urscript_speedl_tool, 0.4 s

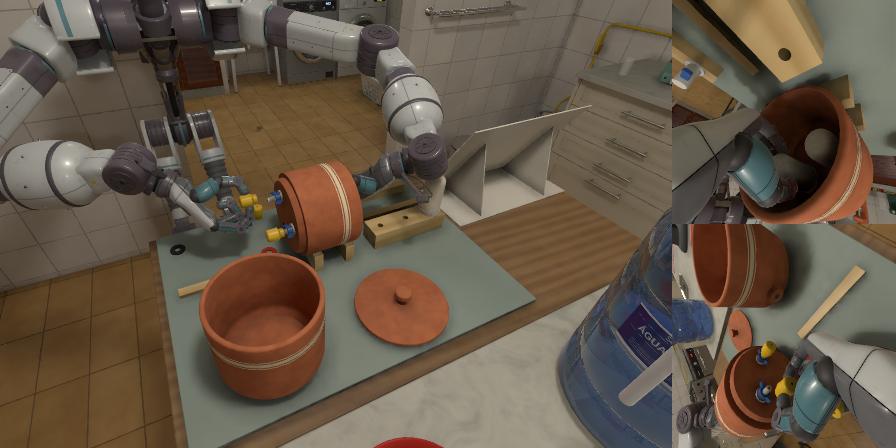R -181 501 677, 90 2 43, 20 86 -46, 11, tips 25 36 133, 27 77 135, 9 56 79. L -17 500 726, -95 -12 -30, 27 -79 -54, 41, tips 22 -28 153, 30 -88 154, 6 -90 154. Base. Camera 656, 1 64 77, 100 -2 0

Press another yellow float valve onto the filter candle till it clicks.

speedl(in_tool([0.001, 0.001, 0.001, 0.00, 0.00, 0.00]), a=5) # right
rq_move(255) # right
set_thumb([-0.002, -0.005, 0.003]) # right
set_index([-0.002, 0.005, 0.003]) # right
set_middle([0.000, 0.000, 0.000]) # right
speedl(in_tool([0.000, 0.000, 0.000, 0.00, 0.00, 0.00]), a=5) # left
rq_move(200) # left
set_thumb([0.000, 0.000, 0.000]) # left
set_index([0.000, 0.000, 0.000]) # left
set_middle([0.000, 0.000, 0.000]) # left
set_base([0.000, 0.000, 0.000])
